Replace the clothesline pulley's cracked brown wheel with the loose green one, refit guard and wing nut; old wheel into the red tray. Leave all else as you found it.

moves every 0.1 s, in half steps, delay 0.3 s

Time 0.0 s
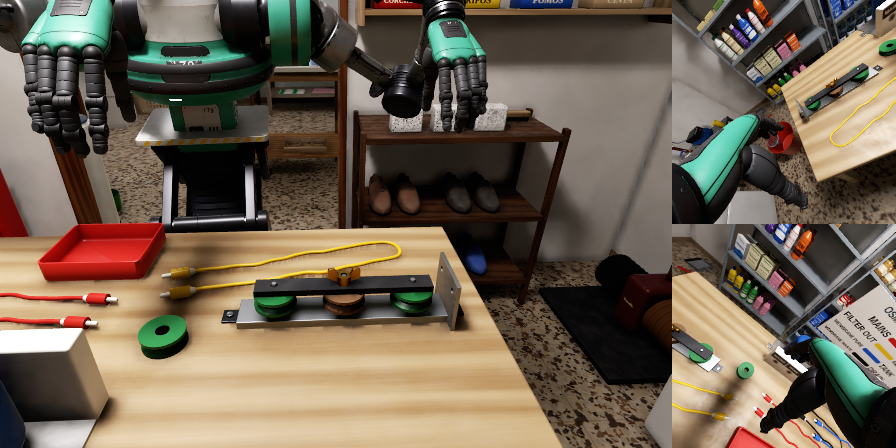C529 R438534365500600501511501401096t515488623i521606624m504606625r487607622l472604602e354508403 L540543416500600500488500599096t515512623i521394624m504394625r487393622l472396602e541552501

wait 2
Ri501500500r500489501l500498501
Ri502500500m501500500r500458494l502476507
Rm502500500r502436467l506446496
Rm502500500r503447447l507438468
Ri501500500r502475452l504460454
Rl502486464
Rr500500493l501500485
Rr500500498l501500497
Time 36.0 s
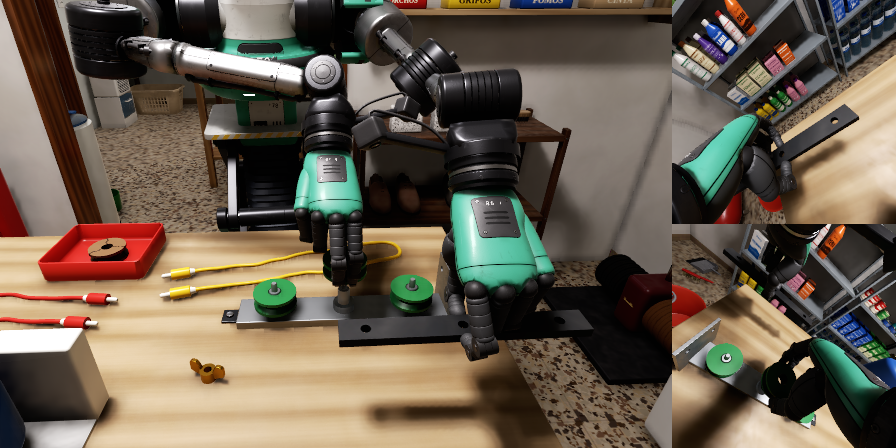C529 R502576360500600499504499400048t515515624i524579625m506577625r489543556l478542551e420516412 L530572323500600500497500600011t517472607i518436608m507455563r490457556l478458551e538532431

R501522503
R500518500t502518497
R500518500
R499520502
R499520502
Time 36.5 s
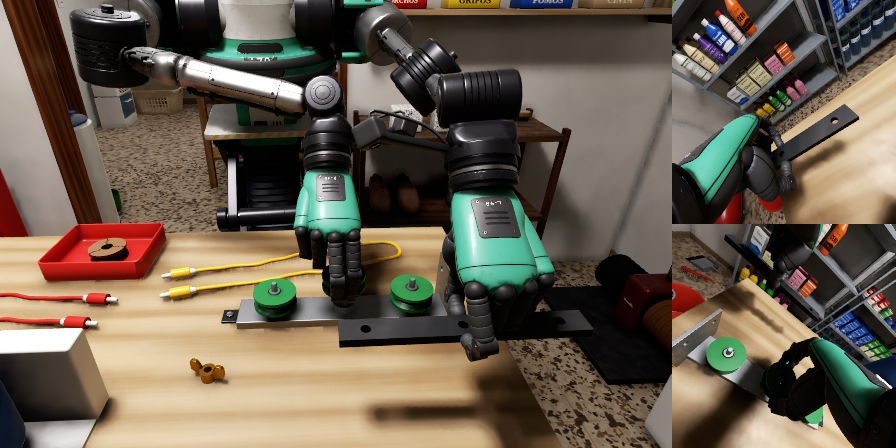C529 R502582360500600499504499400048t515515624i524579625m506577625r489543556l478542551e420518413 L530572323500600500497500600011t517472607i518436608m507455563r490457556l478458551e538532431

R500518500
R500514500
hold
hold
hold
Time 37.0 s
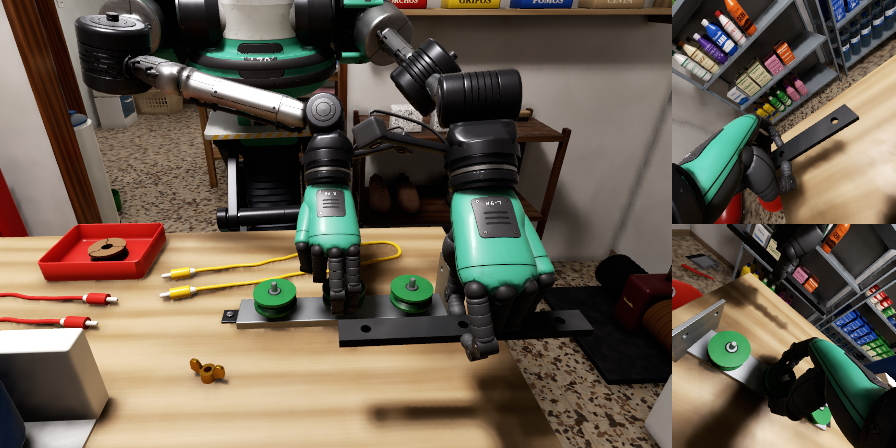C529 R502587360500600499504499400048t515515624i524579625m506577625r489543556l478542551e421521413 L530572323500600500497500600011t517472607i518436608m507455563r490457556l478458551e538532431

Rt501509499i500495500m500496499
R500496500t499500500i500499500m500499500
Rt500499500i500501500m500501500
R500492500t500499500i500502500m500502500
R499470502t500499500i500503500m500503500
R496444498t500498500i500503500m500503500
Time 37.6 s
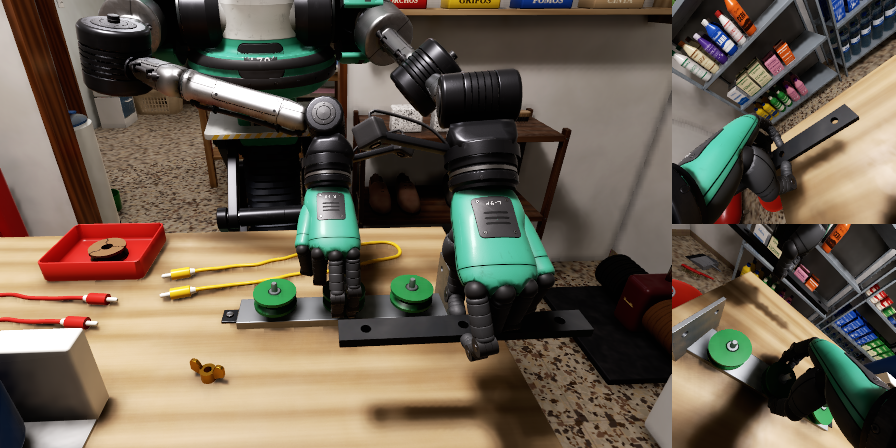C529 R502588360500600499504499400049t515514624i524579625m506578625r489543556l478542551e421521413 L530572323500600500497500600011t517472607i518436608m507455563r490457556l478458551e538532431

R484428491t500495500i500505500m500505500r500500503l501498503
R469430481t500496500i500503500r500499504l500499503
R444452463r500498507l501497504
R422482449l501499505
R408500438503500499500m500501500r500500504l500500503
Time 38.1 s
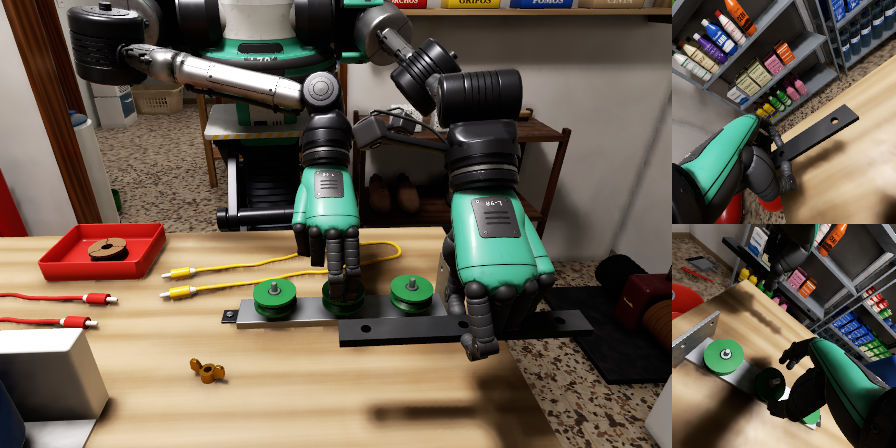C529 R501579359500600499504499400057t515511624i524583625m506582625r489542556l478542551e419517412 L530572323500600500497500600011t517472607i518436608m507455563r490457556l478458551e538532431

R406502437r500500502l500500503
R408502438r500500502
R410504441l501499503 L497498505
R418516444r500500502l501500501 L481498527
R428530451l501500501 L463500551
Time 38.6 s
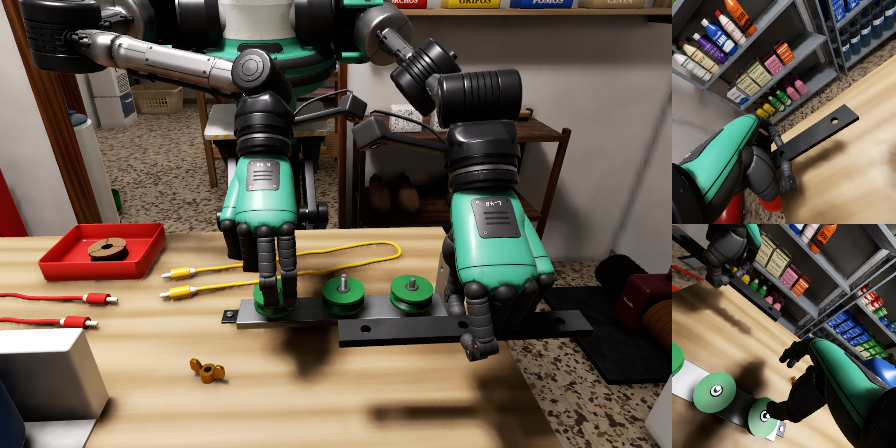C529 R482573347500600500504500400062t515508624i524585625m506585625r490541564l478540557e405514411 L530572323500600500497500600011t517472607i518436608m507455563r490457556l478458551e538532431

R454546470 L448502575
R481548489 L440502587501498503500e546554548
R496534500 L435502593e541546545
L433504592
R500500500 L436512587
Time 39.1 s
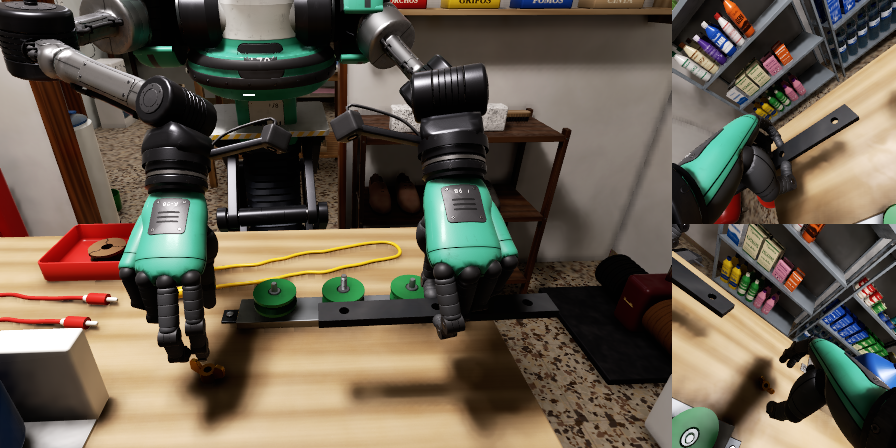C529 R463579334501600501504501400062t515508624i524585625m506585625r490541566l479539559e396516412 L524572332500600500497500600011t517472607i518436608m507455563r490457556l478458551e545540437

L441524581
L452534566
L465536548
L482524525
hold
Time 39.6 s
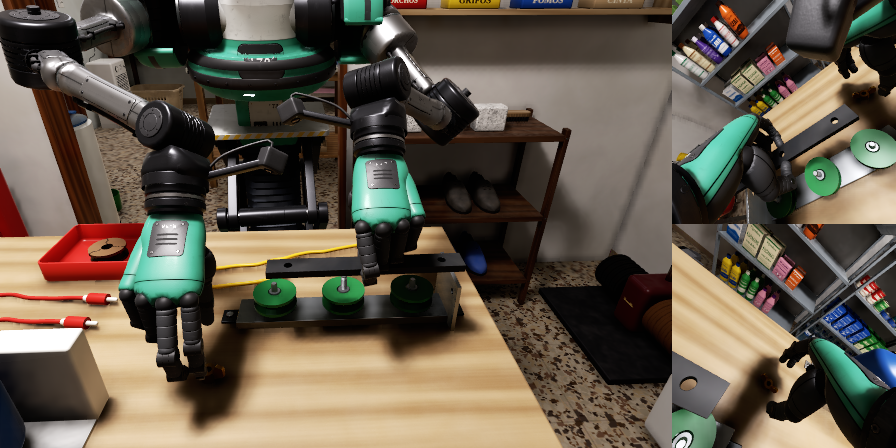C529 R463583334500600500504500400062t515508624i524585625m506585625r490541566l479539559e396519412 L508575354499600499496501600011t517472607i518436608m507455563r490457556l478458551e552551447

hold
hold
L500504500497500501500
L499510502495500502500
L499514502
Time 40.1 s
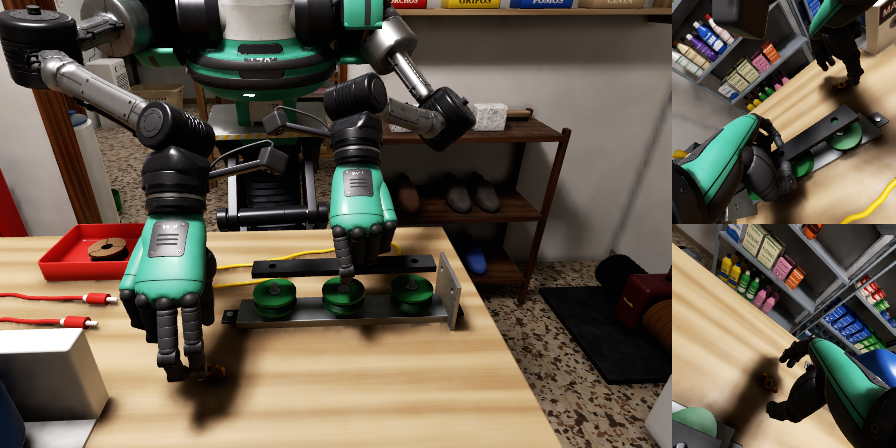C529 R463583334500600500504500400062t515508624i524585625m506585625r490541566l479539559e396519412 L503580360499600500496500600011t517472607i518436608m507455563r490457556l478458551e552555450

L500514500
L500514500
L500516500
L500516500
L500516500
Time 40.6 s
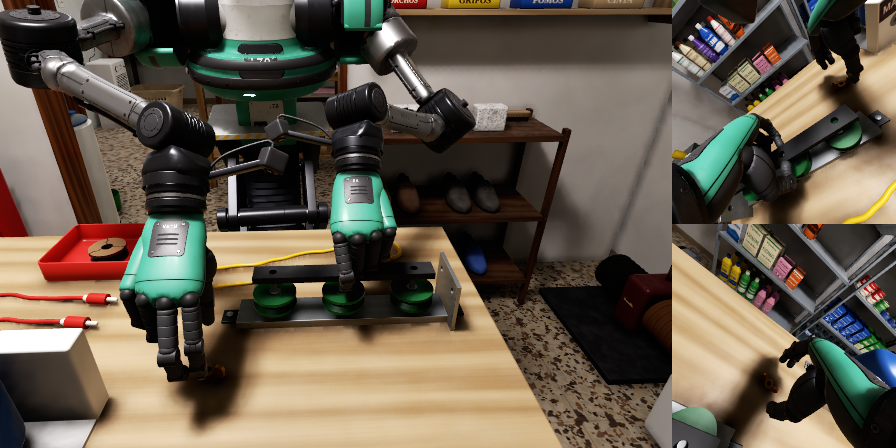C529 R463583334500600500504500400062t515508624i524585625m506585625r490541566l479539559e396519412 L503583360498600498496502600011t517472607i518436608m507455563r490457556l478458551e553556452

L499514502
L500512500
hold
hold
hold
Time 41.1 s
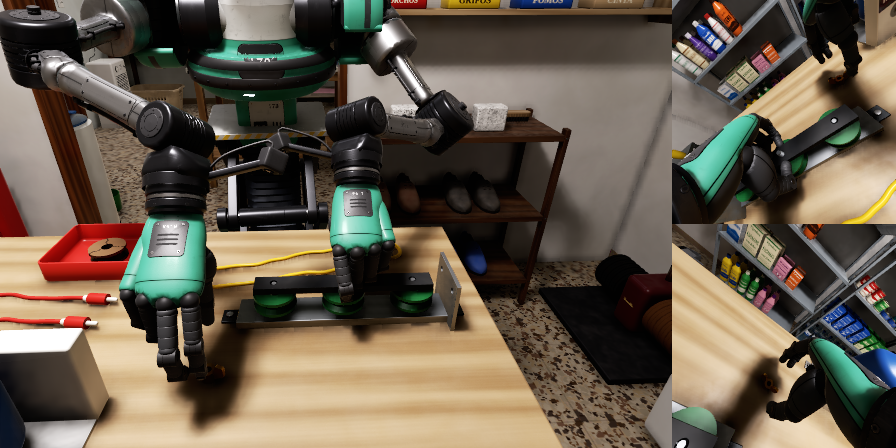C529 R463583334500600500504500400062t515508624i524585625m506585625r490541566l479539559e396519412 L503587360498600498496502600011t517472607i518436608m507455563r490457556l478458551e552557453

Rt500506500i500495500m500494500 Lt500497499i501505498
Rt500512500i500489500m500489500 L499498502t499500500i500501500
Rt500512500i500488500m500488500 L499496502t500501500i500499500
Rt501503500i499499500m500499500 L500492500t500502500i500498500
Rt501508499i499496499m500497499r500500498l500500498 L500472500t500503500i500498499
Rt500502500i500498500m500498500r500499500l500500501 L502448501501500498500t500503499i500498499
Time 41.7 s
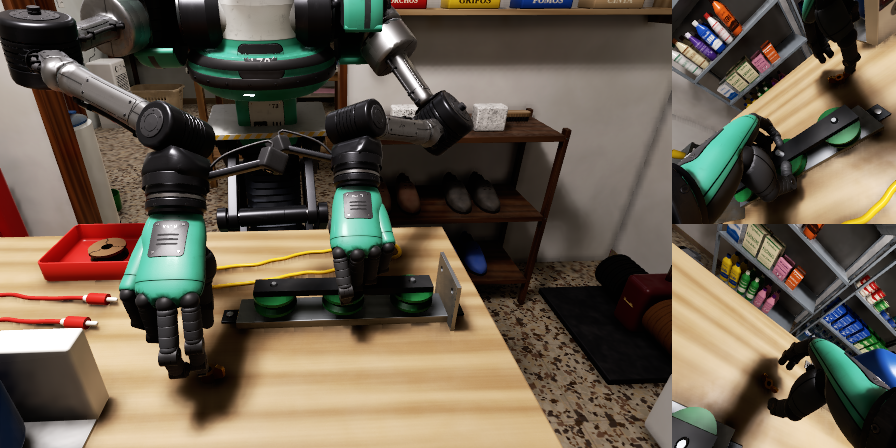C529 R463583334500600500504500400048t515515624i524578626m506578625r490541566l479539559e396519412 L503588360498600498496502600012t516472607i518435608m507455563r490457556l478458551e552558453

Rt500502500m500497500l500500501 L512428503503500497500t500505500i499494500m500501504r500502503l500501503
Rt500507499i500494499m500494499r500500499l500500499 L527426508m500502507r500503504e519466487
Rt500501500i500499500m500499500r501500500l501500500 L560444514i499496500m500501509r500502506l501502506
Rt500499500i500501500 L587468522501500498500t500501500r500500504l501501504
Rr500500501l500500501 L602488527m500499505r500500503l500500503
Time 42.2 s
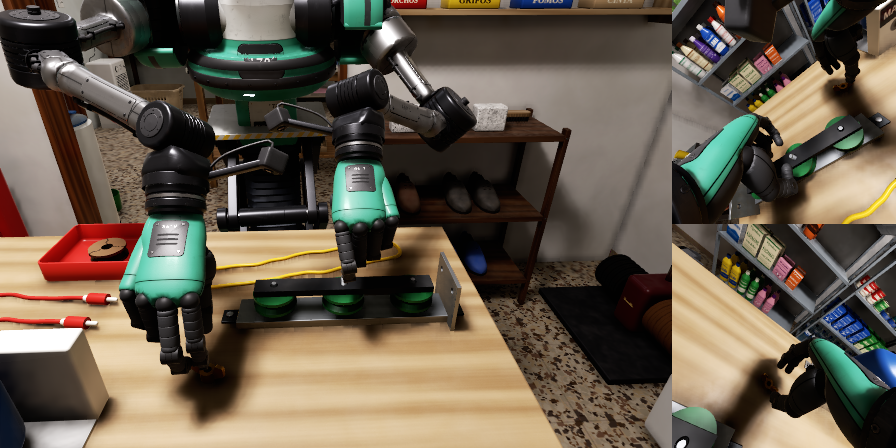C529 R463583334500600500504500400037t515521624i524572625m506573625r490540566l479539560e396519412 L504577361499600499496501600019t517477607i517430608m507456564r490458558l478459552e553555451

L605488526r500500502l500500502
L603488525r500500502
R500498500500502500500 L603488525r500500502
R500498500500514500500 L602490527r500500502l501500501
R502498501500526500500 L602490527
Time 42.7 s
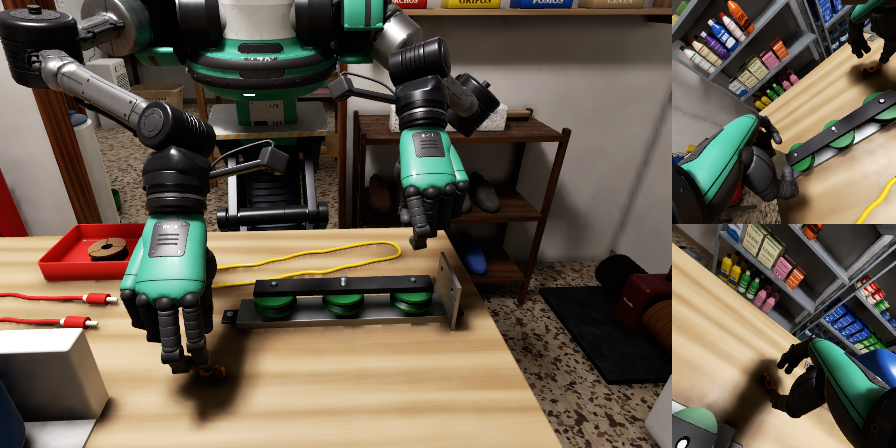C529 R463583334500600500504500400036t515521624i524572625m506572625r490540566l478539560e396519412 L527570366500600500496500600022t517479607i517428608m507456574r490460563l478460557e565550459

R502500501499532502500 L603490525l501500501
R502500501499534502500 L603490525e540464552
R502500501500534500500 L595490524
R502498501500532500500 L580490522
R502498501500520500500 L547494513
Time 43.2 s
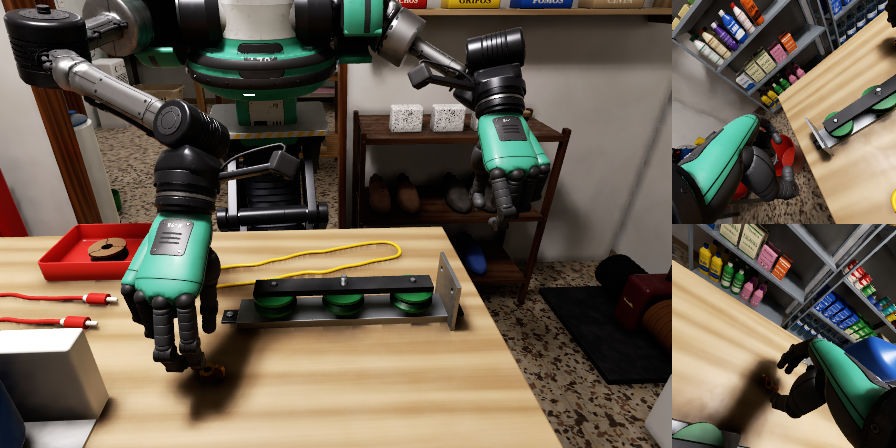C529 R463583334500600500487500401036t515521624i524572625m506572625r490540566l478539560e400518412 L552568373500600500496500600022t517479607i517428608m507456574r490460566l479460559e577544473

L518496504
hold
hold
L499500502
R500508500t500505500i500495500m500496500
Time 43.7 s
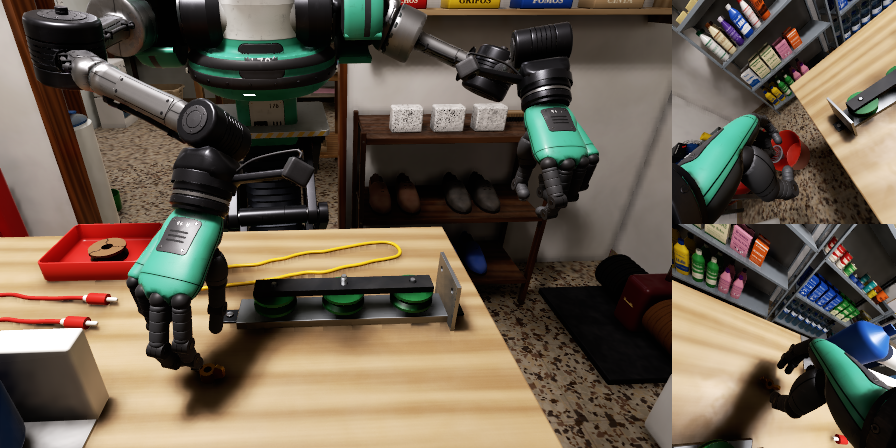C529 R464583334500600500469500405036t515521624i524572625m506572625r490540566l478539560e405519411 L566566376500600500496500600022t517479607i517428608m507456574r490460566l479460559e582538480

R500522500i500498500m500498500
R500536500t500502500
R500542500t500501500i500499500m500499500
R500538500t500507499i499495499m500496499r500500499l501500499
R501530503t500501500i500499500m500499500r500500501l501500500
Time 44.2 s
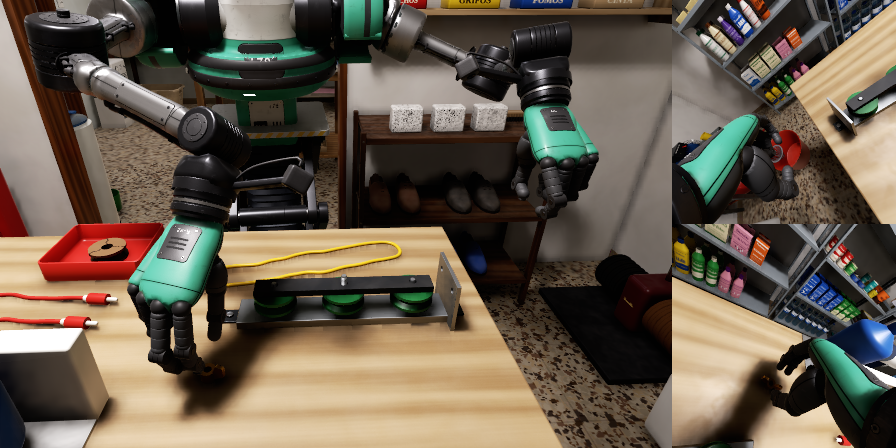C529 R463586334500600500469500405030t515525624i524570625m506570625r490540566l478539560e406520411 L566566376500600500496500600022t517479607i517428608m507456574r490460566l479460559e582538480

R501520503t500507498i500497499m500497499r500500499l500500499
Rt500497501i500501501m500501501r500500501l500500501
hold
Rm500501501
Rt500497501
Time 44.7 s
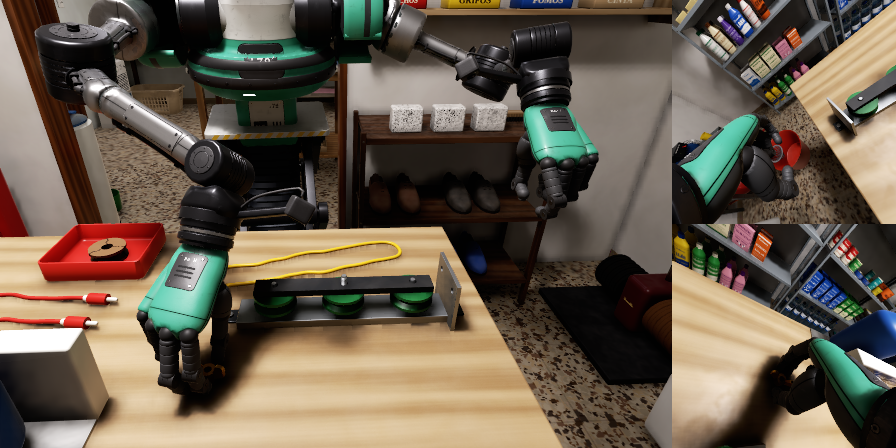C529 R464594334500600500469500405023t515529623i524567625m506567624r490540566l479539559e408524412 L566566376500600500496500600022t517479607i517428608m507456574r490460566l479460559e582538480

Rt500501500i500497500m500497500
Rt500504500i500494500m500495500
Rt500505500m500495500
Ri500494500m500495500
Rt500504500i500494500m500495500
R498502499t500505500i500494500m500495500
Rt500505500i500493500m500495500
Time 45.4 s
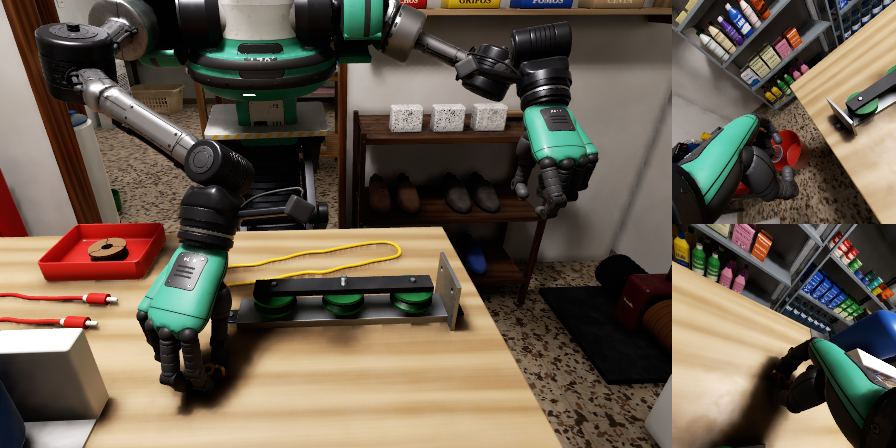C529 R464594334500600500469500405019t515529624i523563626m506564625r490540566l479539560e408524412 L566566376500600500496500600022t517479607i517428608m507456574r490460566l479460559e582538480

Rt500500499i500498499m500494500
Rt500506498i499496498m500498498r500500499l500500499
Rt501512496i499495497m500497497r500500497l500500497
R500498500t501517495i499494498m500496497l501500497
R500476500500494500500r500500497
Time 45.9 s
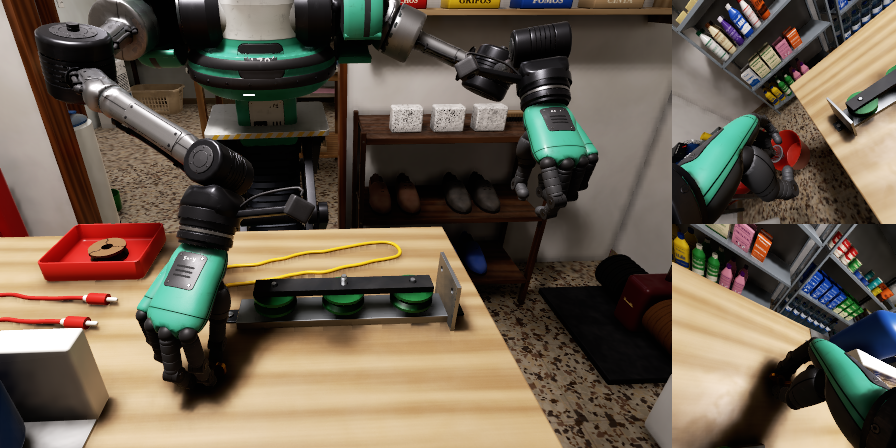C529 R463593334500600500469500405012t515531625i524557627m506558626r490540566l479539560e408524412 L566566376500600500496500600022t517479607i517428608m507456574r490460566l479460559e582538480

R500448500500488500500t502514496i499494498r500500497l501501497
R500424500500482500500i498493497m499493497
R504418506500480500500r500500497
R525424518500478500500r500500497l500500498
R548440533500480500500 L500500500
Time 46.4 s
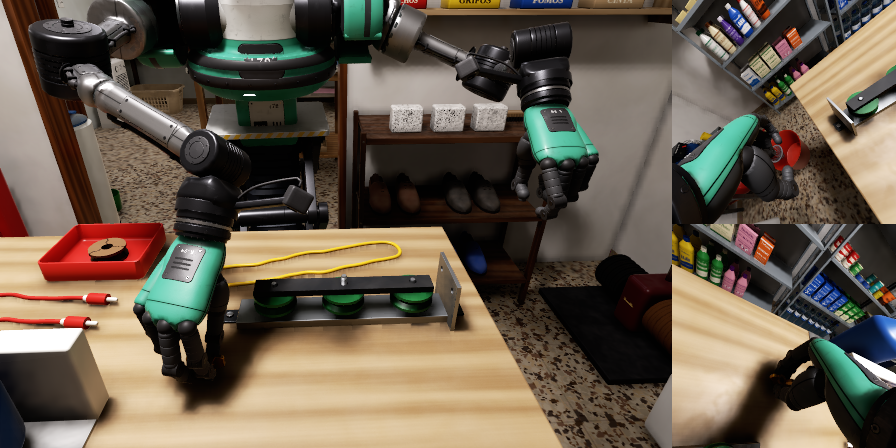C529 R464589334500600500473500404009t514534624i524557626m507559625r490540563l479539557e405521412 L566566376500600500496500600022t517479607i517428608m507456574r490460566l479460559e582538480

R570466548500482500500t503513496i499493498r500501497l500500498
R580488557500486500500
R587498560500488500500l500501498
R587500560500488500500e546508501
R587500560500488500500t503511497m500495498r500501499
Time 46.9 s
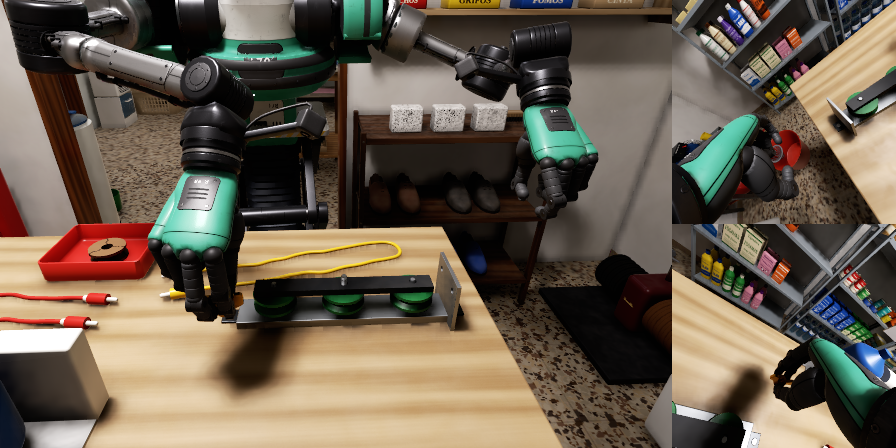C529 R472573340500600500490500401009t514534624i524557625m506558625r490540559l479540553e403514411 L566566376500600500496500600022t517479607i517428608m507456574r490460566l479460559e582538480

R583502558500490500500t503509498i498495498m500496498l500501499
R575502552500490500500
R561502544500492500500r499501499
R537500526i499494498
R515500511
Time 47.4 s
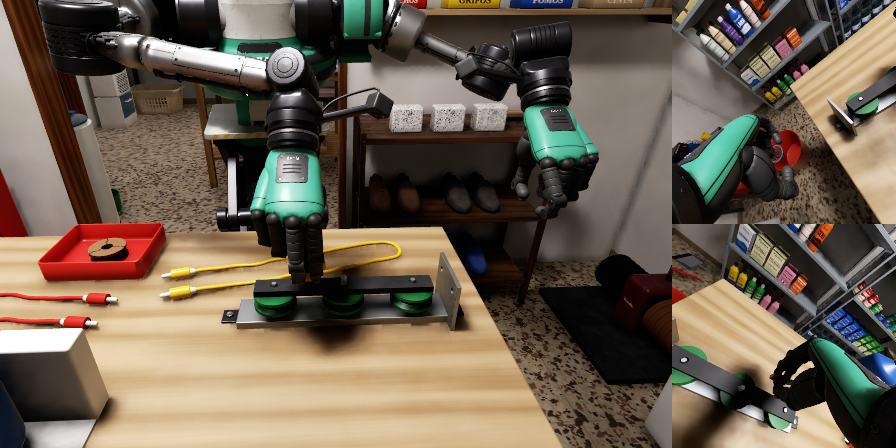C529 R493573355500600500500500400009t515533624i524557626m506558625r490541557l478541551e414515411 L566566376500600500496500600022t517479607i517428608m507456574r490460566l479460559e582538480

hold
hold
hold
R499506497503500497500
R498514495504500495500
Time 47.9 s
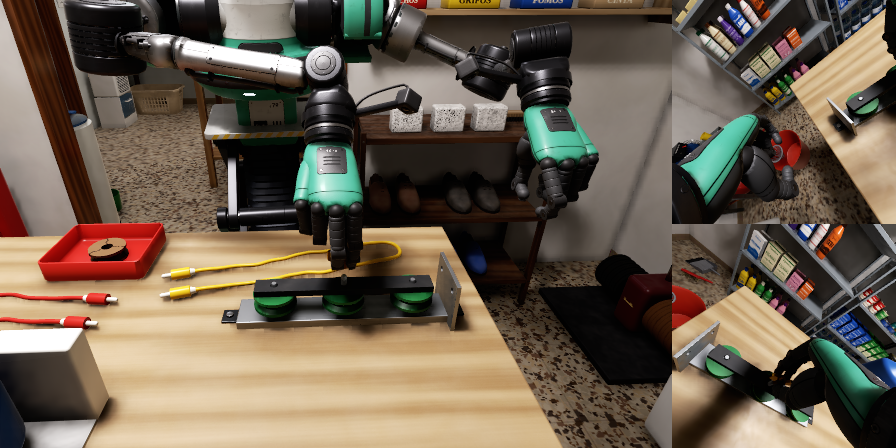C529 R502573360500600500503500400010t516533625i524557626m506558625r490542556l478542551e420515412 L566566376500600500496500600022t517479607i517428608m507456574r490460566l479460559e582538480

R496518494
R497518497
R500516500
R501514503
R501512503
